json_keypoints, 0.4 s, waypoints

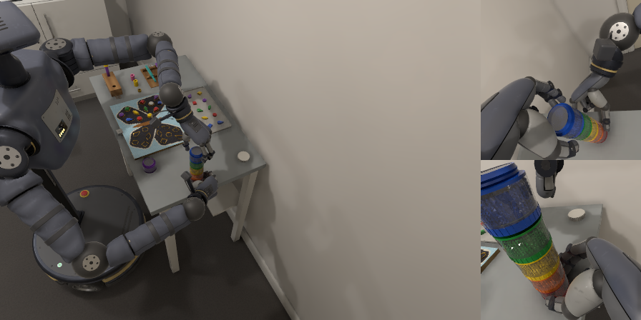R 553 -29 22, -41 64 -65, 85 53 -1, 40, tips 15 17 124, 24 73 125, 6 71 125, -10 43 56, -22 42 51. L 543 -20 167, 0 0 -100, -86 52 0, 61, tips 15 -9 124, 24 -85 126, 6 -85 125, -10 -39 64, -22 -40 58. Base. Camera 598 -685 1021, 9 60 -79, 99 0 11
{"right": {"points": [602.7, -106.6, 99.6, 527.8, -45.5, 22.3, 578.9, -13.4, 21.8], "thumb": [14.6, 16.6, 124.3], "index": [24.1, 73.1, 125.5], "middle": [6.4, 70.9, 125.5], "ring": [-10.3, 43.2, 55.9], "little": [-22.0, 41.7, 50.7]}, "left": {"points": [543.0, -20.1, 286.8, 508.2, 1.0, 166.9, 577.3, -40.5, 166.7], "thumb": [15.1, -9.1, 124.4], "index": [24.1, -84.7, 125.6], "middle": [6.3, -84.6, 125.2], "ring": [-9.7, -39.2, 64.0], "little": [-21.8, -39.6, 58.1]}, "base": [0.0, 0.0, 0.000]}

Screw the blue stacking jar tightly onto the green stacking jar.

{"right": {"points": [563.3, -122.0, 97.2, 524.7, -35.4, 20.2, 570.0, -27.6, 20.0], "thumb": [18.3, 58.6, 109.3], "index": [20.9, 49.4, 117.7], "middle": [5.6, 50.5, 117.2], "ring": [-10.7, 42.7, 55.5], "little": [-21.6, 41.7, 50.7]}, "left": {"points": [543.2, -19.7, 287.0, 504.3, -32.7, 167.2, 580.8, -6.8, 166.8], "thumb": [15.1, -8.5, 124.5], "index": [24.1, -84.8, 125.6], "middle": [6.3, -84.7, 125.2], "ring": [-9.7, -40.2, 65.0], "little": [-21.6, -39.5, 58.5]}}
